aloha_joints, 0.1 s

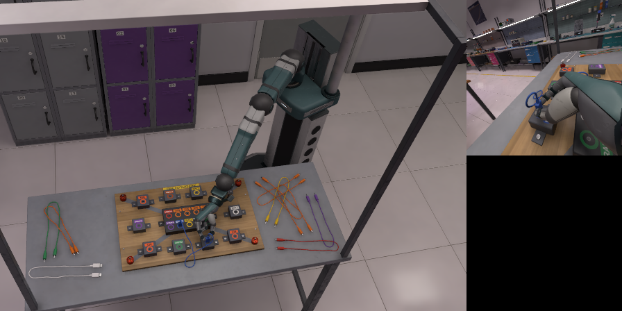R joints -29 82 48 -12 64, 775 445 65, 24 76 -60, 96 -29 3, 3, tips 14 34 124, 16 60 125, 6 45 63. Torso joints 744. Base. Camera 1409 1262 1846, -42 -48 -77, -83 55 10
[-0.513, 1.438, 0.831, -0.212, 1.123, 0.04, 0.014, 0.034, 0.124, 0.016, 0.060, 0.125, 0.006, 0.045, 0.063, 0.744, 0.000, 0.000, 0.000]

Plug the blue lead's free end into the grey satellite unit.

[-0.516, 1.455, 0.803, -0.200, 1.124, 0.00, 0.017, 0.059, 0.114, 0.020, 0.037, 0.115, 0.006, 0.045, 0.063, 0.744, 0.000, 0.000, 0.000]
